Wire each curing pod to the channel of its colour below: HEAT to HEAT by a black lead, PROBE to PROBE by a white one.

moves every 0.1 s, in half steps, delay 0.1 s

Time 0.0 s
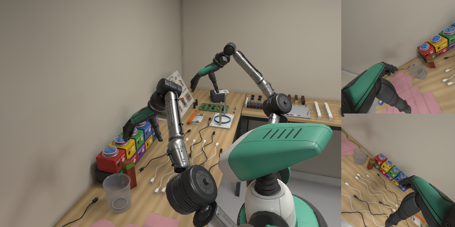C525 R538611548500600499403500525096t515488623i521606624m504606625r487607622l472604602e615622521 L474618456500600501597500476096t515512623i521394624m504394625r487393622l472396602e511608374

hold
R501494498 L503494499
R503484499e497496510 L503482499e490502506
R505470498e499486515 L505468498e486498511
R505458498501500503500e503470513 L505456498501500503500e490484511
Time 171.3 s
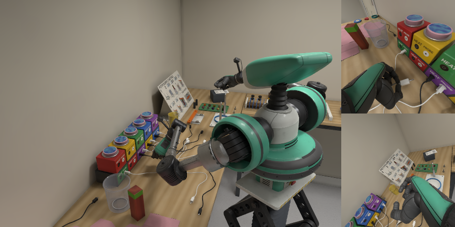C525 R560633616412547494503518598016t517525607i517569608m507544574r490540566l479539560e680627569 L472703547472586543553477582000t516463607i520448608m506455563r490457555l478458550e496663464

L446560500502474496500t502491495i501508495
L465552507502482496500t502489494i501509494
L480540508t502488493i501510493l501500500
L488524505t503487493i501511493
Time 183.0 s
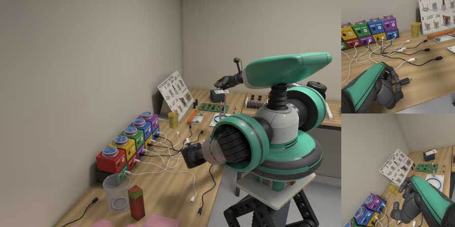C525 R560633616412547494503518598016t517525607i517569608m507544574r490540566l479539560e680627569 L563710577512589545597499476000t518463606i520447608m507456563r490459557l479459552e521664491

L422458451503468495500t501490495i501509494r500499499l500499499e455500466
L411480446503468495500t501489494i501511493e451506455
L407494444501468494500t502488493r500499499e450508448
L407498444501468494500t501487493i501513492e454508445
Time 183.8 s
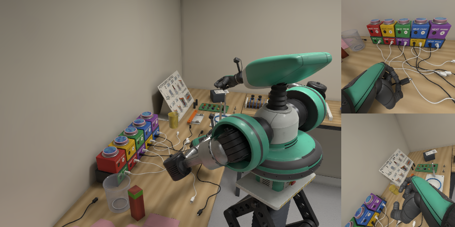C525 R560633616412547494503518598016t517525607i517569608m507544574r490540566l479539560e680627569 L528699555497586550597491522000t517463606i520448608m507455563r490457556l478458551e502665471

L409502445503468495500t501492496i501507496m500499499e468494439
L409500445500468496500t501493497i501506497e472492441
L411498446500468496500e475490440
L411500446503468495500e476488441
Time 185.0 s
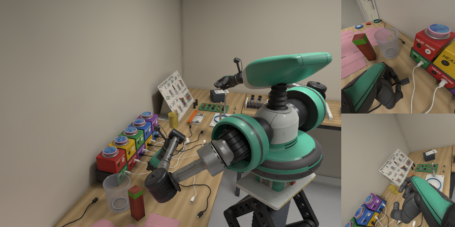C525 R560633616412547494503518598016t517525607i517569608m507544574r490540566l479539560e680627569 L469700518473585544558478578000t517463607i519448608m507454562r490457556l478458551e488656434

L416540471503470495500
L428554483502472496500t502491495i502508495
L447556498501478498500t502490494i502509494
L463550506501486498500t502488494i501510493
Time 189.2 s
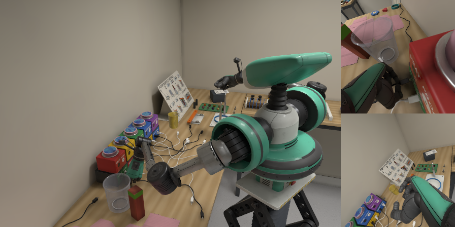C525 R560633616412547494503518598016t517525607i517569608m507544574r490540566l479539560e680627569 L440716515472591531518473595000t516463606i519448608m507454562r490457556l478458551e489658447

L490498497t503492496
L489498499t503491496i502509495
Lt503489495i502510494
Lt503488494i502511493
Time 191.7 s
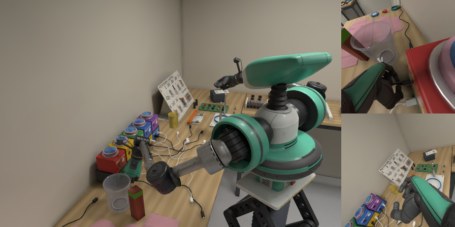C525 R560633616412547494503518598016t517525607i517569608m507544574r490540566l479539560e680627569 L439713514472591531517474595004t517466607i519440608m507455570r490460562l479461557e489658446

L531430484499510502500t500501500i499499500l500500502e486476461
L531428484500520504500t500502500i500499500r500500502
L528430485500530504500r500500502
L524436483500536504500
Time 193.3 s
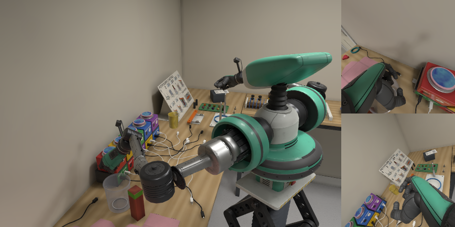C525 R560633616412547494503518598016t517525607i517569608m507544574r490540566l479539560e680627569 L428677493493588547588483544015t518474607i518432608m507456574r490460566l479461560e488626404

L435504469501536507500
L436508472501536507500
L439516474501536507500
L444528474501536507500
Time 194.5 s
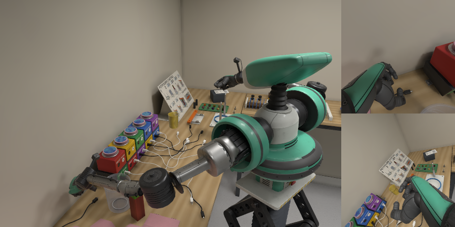C525 R560633616412547494503518598016t517525607i517569608m507544574r490540566l479539560e680627569 L401700480518589543594498466015t518474607i518432608m507456574r490460566l479461560e487638411

L500574500498510504500e502546539
L500564500e503536533
L500544500
L502528501
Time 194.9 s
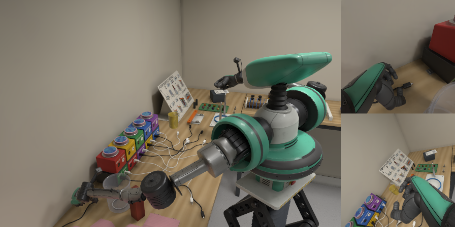C525 R560633616412547494503518598016t517525607i517569608m507544574r490540566l479539560e680627569 L401715480520589541590500457015t518474607i518432608m507456574r490460566l479461560e487648419

L500512500
hold
hold
hold
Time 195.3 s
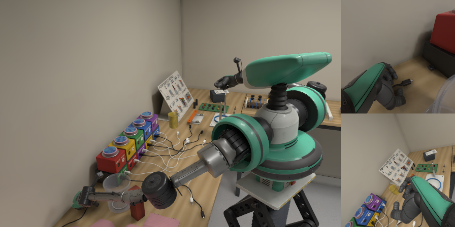C525 R560633616412547494503518598016t517525607i517569608m507544574r490540566l479539560e680627569 L401719481519589541590500457015t518474607i518432608m507456574r490460566l479461560e487650421

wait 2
L501506503500502500500t500497500i500503500
L501512507500504500500t500495500i500505500
L502514510500506500500
L502514505500506500500t500498499i500502499l500500499
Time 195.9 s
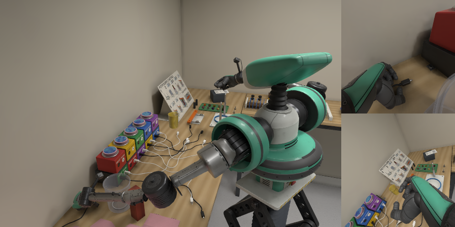C525 R560633616412547494503518598016t517525607i517569608m507544574r490540566l479539560e680627569 L401721482520589540590500456010t518471607i518435608m507456574r490460566l479461560e487651423

L501510503t500501500i500501500l501500500
L500506500i500502500
Lt500496498i501507498m500500498r500500498l500499498
Lt500490496i502511495m500500497r500500497l500500497
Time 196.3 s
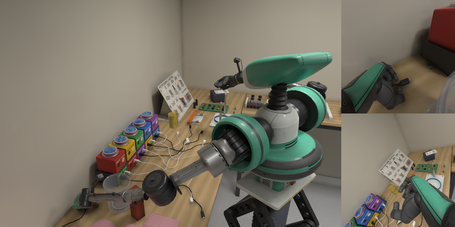C525 R560633616412547494503518598016t517525607i517569608m507544574r490540566l479539560e680627569 L401722482521589540589500454008t518470606i518438607m507456574r490460566l479461560e487652427

Lt501488495i502512494m500500497
L500504500t501490497i502509497m500500497r500500497l501499497
Lt501494498i501505499m500500497r500500497l501499497
Lt500492498i501507498m500500497
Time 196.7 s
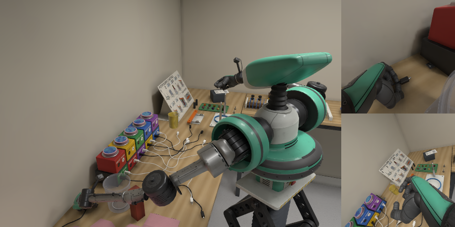C525 R560633616412547494503518598016t517525607i517569608m507544574r490540566l479539560e680627569 L401723482521589540589500454000t519463604i520446605m507456570r491460562l479460556e487652427

Lt500491496i501509496m500500497r499500497l500500498
Lt500490496i501510496m500500497l500500498
Lm500500497r500499497l500500498
Lt500489495i501510495m500500497r500499498l500499498
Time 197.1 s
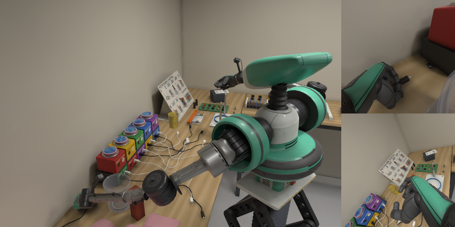C525 R560633616412547494503518598016t517525607i517569608m507544574r490540566l479539560e680627569 L401723482521589540589500454000t519462605i521446606m507456566r490460559l479460553e487652427

Li499510494r500499498
hold
Lt501489494i502511494m500499499r500499499l500499499
hold
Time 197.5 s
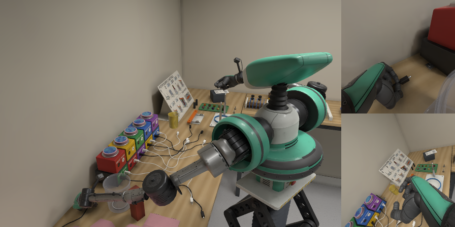C525 R560633616412546494503518598016t517525607i517569608m507544574r490540566l479539560e680627569 L401723482521589540589500454000t518462605i519447606m507456563r490458556l478458551e487652427

hold
hold
hold
hold
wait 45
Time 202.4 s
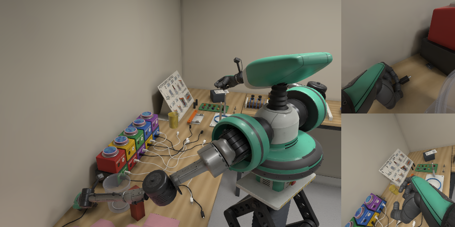C525 R560633616412546494503518598016t517525607i517569608m507544574r490540566l479539560e680627569 L401723482521589540589500454000t518462605i519447607m507455563r490458556l478458551e487652427

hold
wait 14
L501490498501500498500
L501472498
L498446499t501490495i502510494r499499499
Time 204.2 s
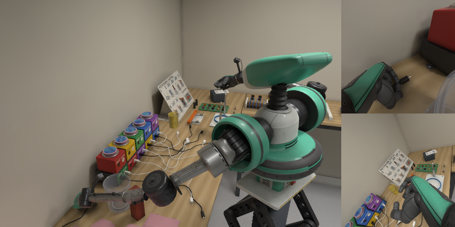C525 R560633616412547494503518598016t517525607i517569608m507544574r490540566l479539560e680627569 L401721482521589540589500454000t518462605i519447607m507455563r490458556l478458551e487652426

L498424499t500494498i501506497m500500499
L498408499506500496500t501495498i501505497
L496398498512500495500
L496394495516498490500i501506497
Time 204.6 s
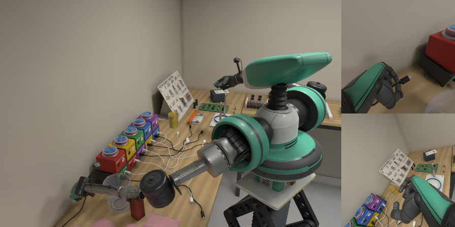C525 R560633616412547494503518598016t517525607i517569608m507544574r490540566l479539560e680627569 L401704482522588543589500454000t517462605i519447608m507455562r490457556l478458551e486645418

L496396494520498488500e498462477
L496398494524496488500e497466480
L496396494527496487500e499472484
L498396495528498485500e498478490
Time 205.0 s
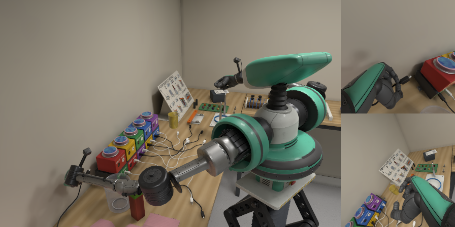C525 R560633616412547494503518598016t517525607i517569608m507544574r490540566l479539560e680627569 L400682481528578556590500456000t517462606i519447608m507455562r490457556l478458551e486637412

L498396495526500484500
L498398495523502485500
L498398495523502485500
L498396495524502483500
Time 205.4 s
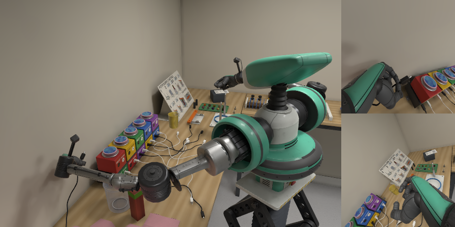C525 R560633616412547494503518598016t517525607i517569608m507544574r490540566l479539560e680627569 L400659481535563570590499456000t517462606i519447608m507455562r490457556l478458551e485633411

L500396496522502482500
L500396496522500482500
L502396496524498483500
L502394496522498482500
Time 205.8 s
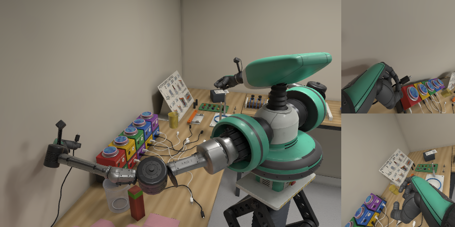C525 R560633616412547494503518598016t517525607i517569608m507544574r490540566l479539560e680627569 L401635480542544579589495455000t517462606i519447608m507455562r490457556l478458551e483630415

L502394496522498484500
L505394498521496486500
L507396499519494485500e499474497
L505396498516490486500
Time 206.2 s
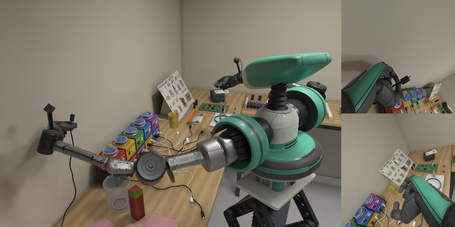C525 R560633616412547494503518598016t517525607i517569608m507544574r490540566l479539560e680627569 L402612479544526586590492456000t517462606i519447608m507455562r490457556l478458551e482626418

L505394498515486488500
L505396498516482490500t501496499i501504498m500500501r500500501
L505396498515478492500m500500502r500500502l501501501
L505396498513476493500m500500503l501501502
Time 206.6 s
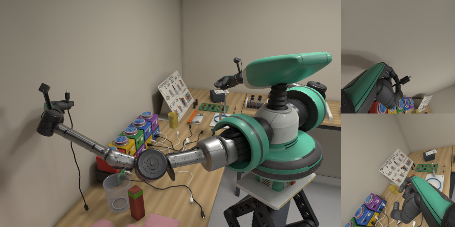C525 R560633616412547494503518598016t517525607i517569608m507544574r490540566l479539560e680627569 L403589479536512592593489465000t517462606i519447608m507455563r490457556l478458551e482621416

L505398498512474495500m500500503r500501502
L507400499512472495500r500501502l500501502
L507402499512470495500m500501502r500501502
L505404498511470497500m500501502r500500502l500500502
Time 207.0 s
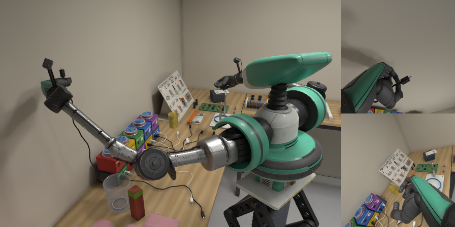C525 R560633616412547494503518598016t517525607i517569608m507544574r490540566l479539560e680627569 L403567479517503598598487483000t517462606i519447608m507455566r490458559l478460553e484618413

L505410498508472497500m500501502l501500502
L504422500507474499500m500500502r500500501
L506434501506478501500r500501501
L507450504504484500500
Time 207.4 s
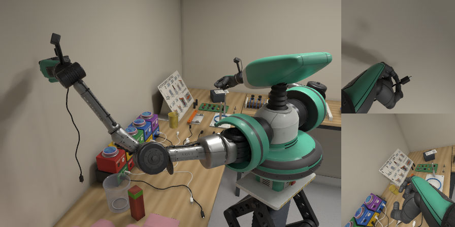C525 R560633616412547494503518598016t517525607i517569608m507544574r490540566l479539560e680627569 L403549479497497600599486502000t517462606i519447608m507456568r490458561l479460555e483613416

L505466503500490500500e499482511
L504484502500494500500r500500499
Lm500500499r500499499l500500499
hold
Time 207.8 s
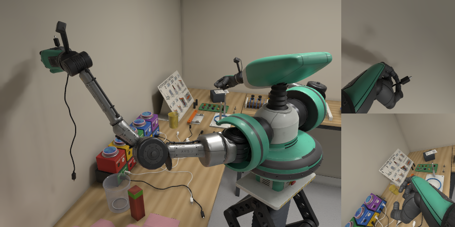C525 R560633616412547494503518598016t517525607i517569608m507544574r490540566l479539560e680627569 L404543479490496599599486509000t517462606i519447608m507456569r490459561l479460555e482610418

hold
hold
hold
hold
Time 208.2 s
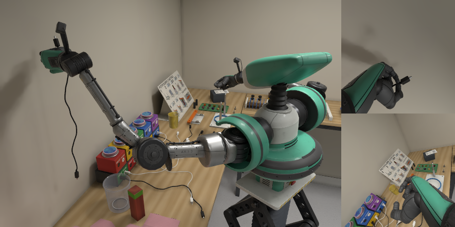C525 R560633616412547494503518598016t517525607i517569608m507544574r490540566l479539560e680627569 L404543479490496599599486509000t517462606i519447608m507456568r490458560l478460554e482611418

hold
hold
hold
hold
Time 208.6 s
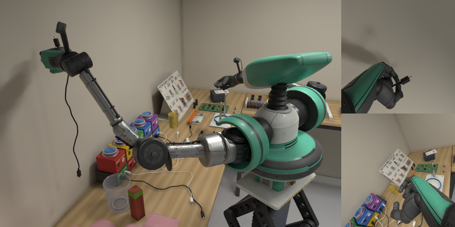C525 R560633616412547494503518598016t517525607i517569608m507544574r490540566l479539560e680627569 L404543479490496599599486509000t517462606i519447608m507456568r490458560l478460554e482611418

hold
hold
hold
hold
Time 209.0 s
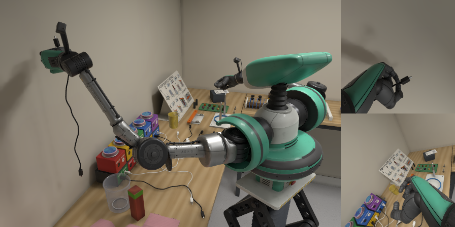C525 R560633616412547494503518598016t517525607i517569608m507544574r490540566l479539560e680627569 L404543479490496599599486509000t517462606i519447608m507456568r490458560l478460554e482611418

hold
hold
hold
hold
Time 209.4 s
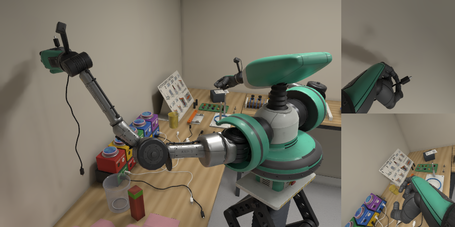C525 R560633616412547494503518598016t517525607i517569608m507544574r490540566l479539560e680627569 L404543479490496599599486509000t517462606i519447608m507456568r490458560l478460554e482611418

hold
hold
hold
hold
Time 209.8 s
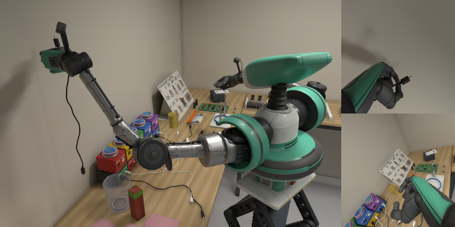C525 R560633616412547494503518598016t517525607i517569608m507544574r490540566l479539560e680627569 L404543479490496599599486509000t517462606i519447608m507456568r490458560l478460554e482611418

hold
hold
hold
hold
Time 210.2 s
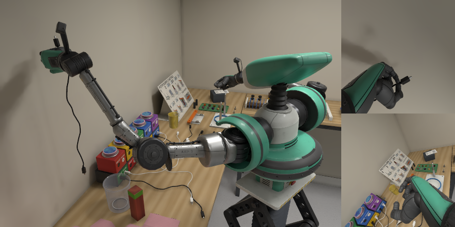C525 R560633616412547494503518598016t517525607i517569608m507544574r490540566l479539560e680627569 L404543479490496599599486509000t517462606i519447608m507456568r490458560l478460554e482611418

hold
hold
hold
hold
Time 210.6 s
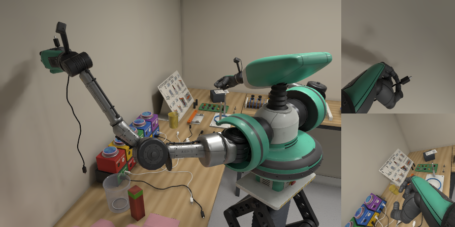C525 R560633616412547494503518598016t517525607i517569608m507544574r490540566l479539560e680627569 L404543479490496599599486509000t517462606i519447608m507456568r490458560l478460554e482611418

hold
hold
hold
hold
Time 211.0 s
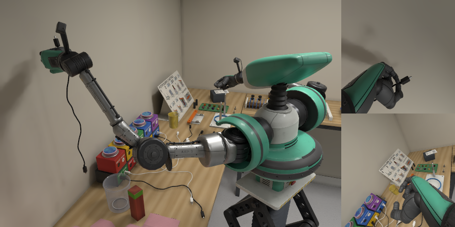C525 R560633616412547494503518598016t517525607i517569608m507544574r490540566l479539560e680627569 L404543479490496599599486509000t517462606i519447608m507456568r490458560l478460554e482611418

hold
hold
hold
hold
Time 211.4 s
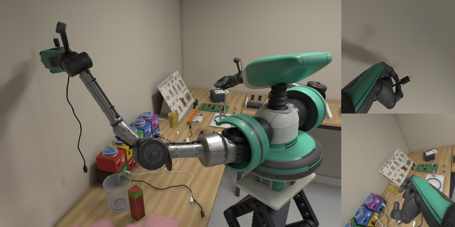C525 R560633616412547494503518598016t517525607i517569608m507544574r490540566l479539560e680627569 L404543479490496599599486509000t517462606i519447608m507456568r490458560l478460554e482611418

hold
hold
L505498503
L512496506500502500500
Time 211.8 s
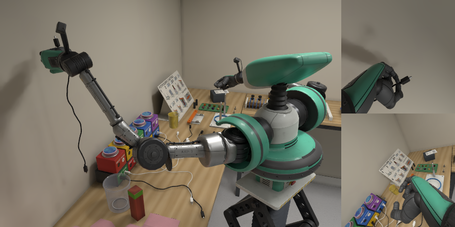C525 R560633616412547494503518598016t517525607i517569608m507544574r490540566l479539560e680627569 L404543479490496599599486509000t517462606i519447608m507456568r490458560l478460554e482611418

L520496510
L524498514500504500500
L531498518500504500500
L538498522499504497500
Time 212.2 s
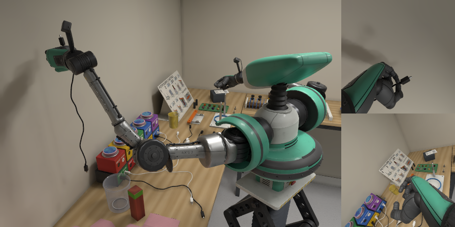C525 R560633616412547494503518598016t517525607i517569608m507544574r490540566l479539560e680627569 L409542482493496600599486507000t517462606i519447608m507456568r490458560l478460554e483611417

L546500528499504497500
L554500534499506497500
L563500539499508497500
L570500543499510497500
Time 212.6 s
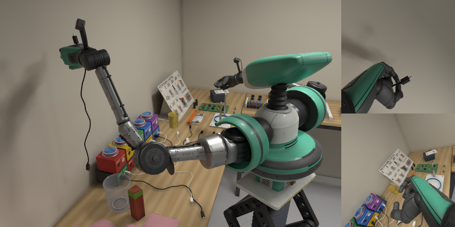C525 R560633616412547494503518598016t517525607i517569608m507544574r490540566l479539560e680627569 L419542489496496600599484504000t517462606i519447608m507456568r490458560l478460554e483613415

L575502547498510499500
L580504550496512498500
L584506552497512496500r500500499e500498500
L585508553496512495500e500494504
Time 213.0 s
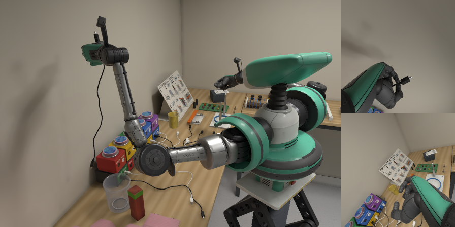C525 R560633616412547494503518598016t517525607i517569608m507544574r490540566l479539560e680627569 L436543499503498600598482496000t517462606i519447608m507456568r490458560l478460554e484614414

L587508553496514495500
L588510556496514495500
L589512559494516495500
L590516557494516495500
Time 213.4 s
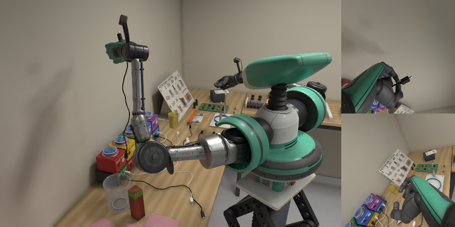C525 R560633616412547494503518598016t517525607i517569608m507544574r490540566l479539560e680627569 L455545512512501599597479488000t517462606i519447608m507456568r490459560l478460554e483613416

L593516556494516495500
L592518558493516496500m500500499
L592518558493516496500e493488541
L590520557493516496500
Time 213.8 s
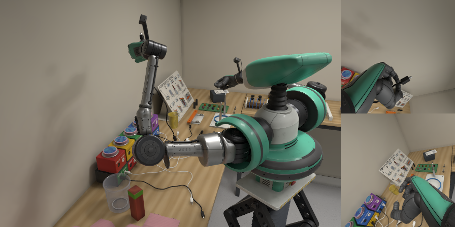C525 R560633616412547494503518598016t517525607i517569608m507544574r490540566l479539560e680627569 L475550524524505597594474478000t517462606i519447608m507456567r490459560l478460554e481612424

L589520554493516496500
L588524556493516496500
L588524556495516497500
L590528557494518499500
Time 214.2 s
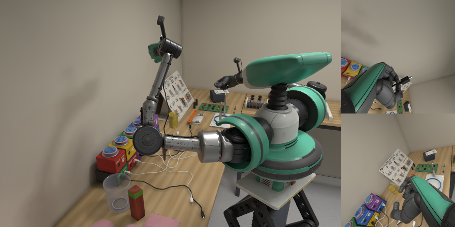C525 R560633616412547494503518598016t517525607i517569608m507544574r490540566l479539560e680627569 L494555537535509593590470469000t517462606i519447608m507456567r490459560l478460554e479610434

L588530556492518498500e502490553
L586532555492518498500e505488552
L584534552491516500500
L583534549491516500500
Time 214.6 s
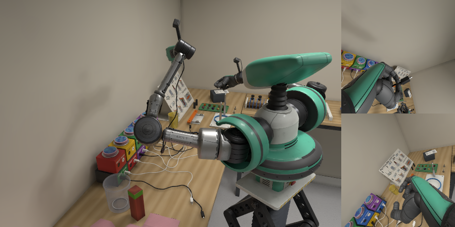C525 R560633616412547494503518598016t517525607i517569608m507544574r490540566l479539560e680627569 L514561549547513587585467459000t517462606i519447608m507456567r490459560l478460554e479608446

L581538548490514497500
L579540547490514497500
L574542544489514499500
L569542540489512499500e517494547
